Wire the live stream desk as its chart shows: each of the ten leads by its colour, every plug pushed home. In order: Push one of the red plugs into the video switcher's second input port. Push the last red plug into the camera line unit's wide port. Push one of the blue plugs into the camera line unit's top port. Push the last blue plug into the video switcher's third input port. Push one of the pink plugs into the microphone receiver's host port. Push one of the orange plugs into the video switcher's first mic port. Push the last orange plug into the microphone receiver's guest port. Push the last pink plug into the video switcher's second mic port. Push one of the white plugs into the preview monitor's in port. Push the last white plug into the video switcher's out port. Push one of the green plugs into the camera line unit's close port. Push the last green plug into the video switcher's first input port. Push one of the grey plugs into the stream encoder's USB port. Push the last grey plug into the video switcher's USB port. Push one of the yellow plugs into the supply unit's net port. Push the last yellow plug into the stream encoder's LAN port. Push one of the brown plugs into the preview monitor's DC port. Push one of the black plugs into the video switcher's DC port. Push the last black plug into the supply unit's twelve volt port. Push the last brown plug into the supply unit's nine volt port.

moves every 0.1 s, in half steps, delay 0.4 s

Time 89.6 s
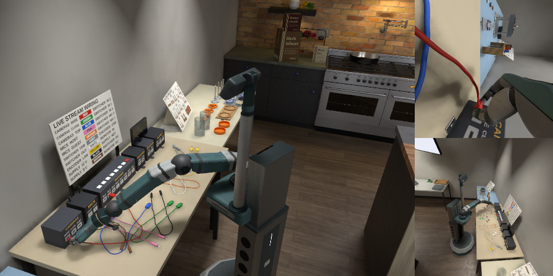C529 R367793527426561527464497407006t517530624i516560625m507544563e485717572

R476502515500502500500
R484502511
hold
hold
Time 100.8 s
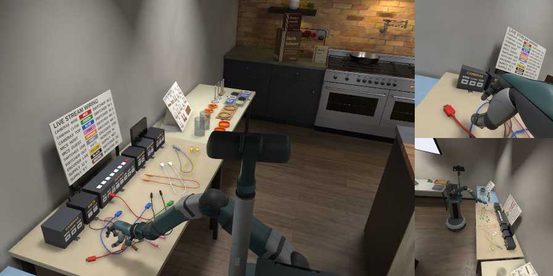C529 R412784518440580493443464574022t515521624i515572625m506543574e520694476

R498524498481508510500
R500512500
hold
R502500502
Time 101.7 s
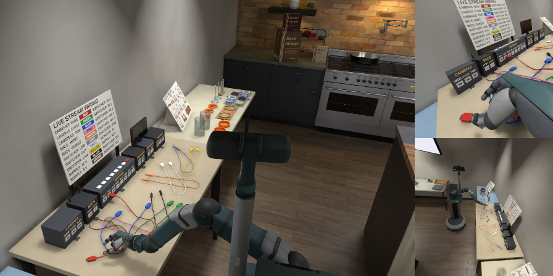C529 R407792515416549475472501596022t515521624i515572625m506543574e515704477

R444530482502494498500
R437542479502492498500
R452540483
R476530492500498500500
R493516497
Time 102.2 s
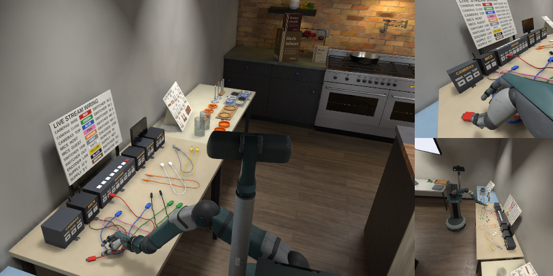C529 R403793514417549474470501595022t515521624i515572625m506543574e514708476

hold
R500500500500500500500
hold
hold
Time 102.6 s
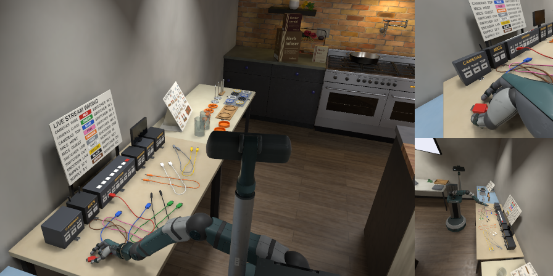C529 R393802511418550471466500594022t515521624i515572625m506543574e509720475

Rt500505500i500496500
hold
Ri500496500
Rt500504500i500496500
Rt500504500i500496500
Rt500504500i500496500
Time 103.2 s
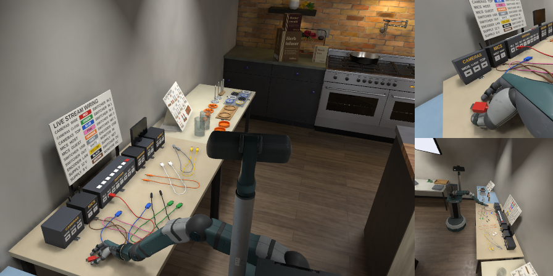C529 R393803511419550471466501594021t515522624i515572625m506543574e509721475

Rt500504500i500496500
Rt500504500i500496500
Rt500504500i500495500
Rt500504499i500495499
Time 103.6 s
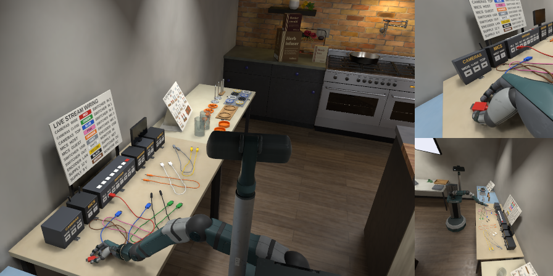C529 R393802511418550471466501594012t515527624i515567625m506543574e509721475

Rt501514495i502486495m500500498
Rt502524491i504477491m500500497
Rt503526489i505475489
Rt502526489m500500497
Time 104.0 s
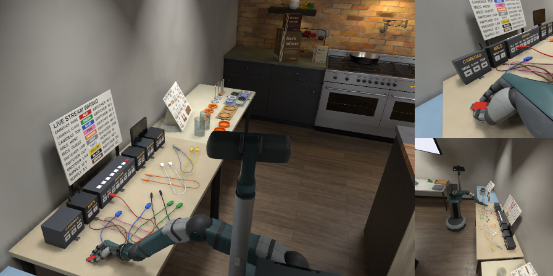C529 R393802511418550471466500594008t516531625i515564626m506543574e509721475

Rm500500497
Rt502525490i505475489m500500497
Rm500500497
hold
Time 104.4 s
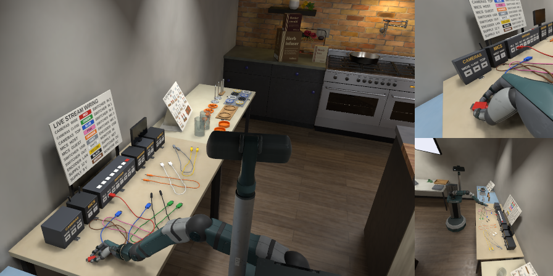C529 R393803511419550471466501594005t516532624i515562625m506543572e509721475

R500492500m500500497
R500480500
R503458507m500500497
R508436523500504500500
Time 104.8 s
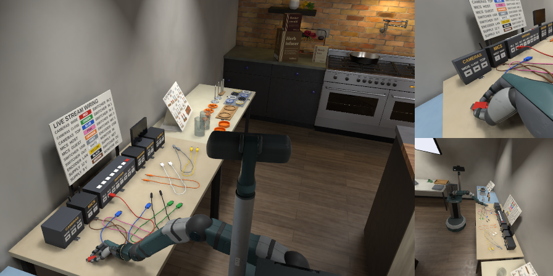C529 R393803511418550471466501594005t515533624i515562625m506544568e509721475

R513436548500506500500
R520458576500510500500m500501498
R523494589500512500500
R522534587500512500500
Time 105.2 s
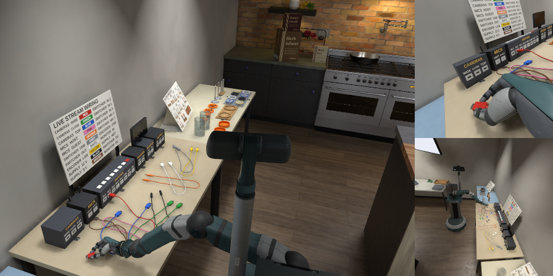C529 R393796512418550471467500594005t515533624i515562625m507544565e510718475

R520554576500510500500
R518552566500510500500
R516538552500508500500
R513528536
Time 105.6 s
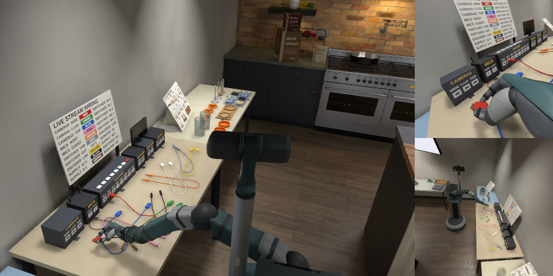C529 R398791528416550478474500597006t515533624i515562625m507545563e513713480

R508518521
R504510509500502500500
hold
hold
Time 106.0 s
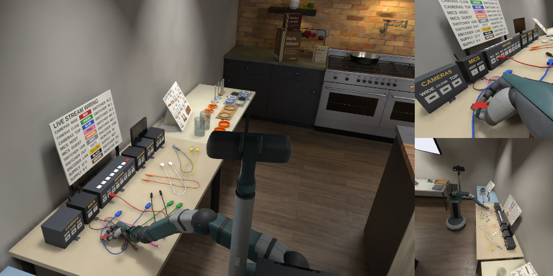C529 R401801540415550483480501598006t515533624i515562625m507545563e514724486

hold
Rt501513496i502487496
Rt500501500i500499500
Rt500498500i500502500
Rt500496500i500504500
Rt500489500i500510500m500500502
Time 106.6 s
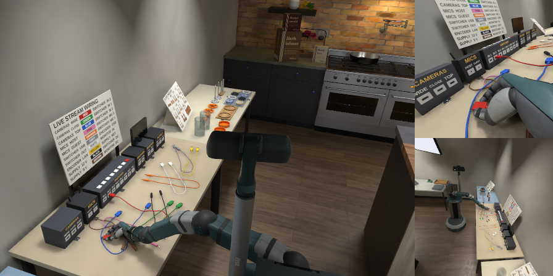C529 R401802542415550484481501598006t515532624i515562625m507545563e514727487

Rt500486500i500514500m500499507
Rt500490500i500509500m500499509
Ri500503500m500499507
Rm500500505
hold
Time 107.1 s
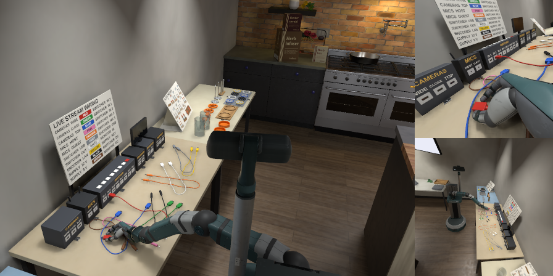C529 R401802542415550484481501598017t515525624i515569625m507545564e514727487

Rm500500502
Rt500501500
hold
hold
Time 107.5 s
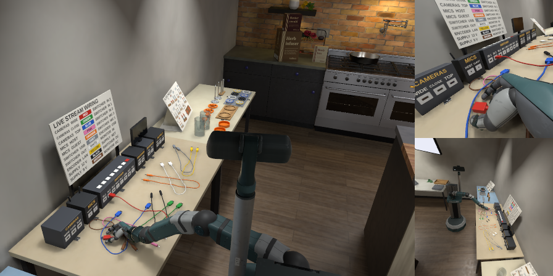C529 R401802542415550484481501598027t515518624i515575625m507543572e514727487

R504492499
R508480500
R516456499
R528432495
R529426493500502500500
R527440491
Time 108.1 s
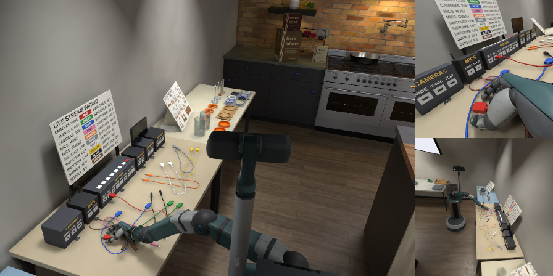C529 R402801542415550484481501598026t515518624i515575625m507543574e514726487

R517464493
R507484497
hold
hold
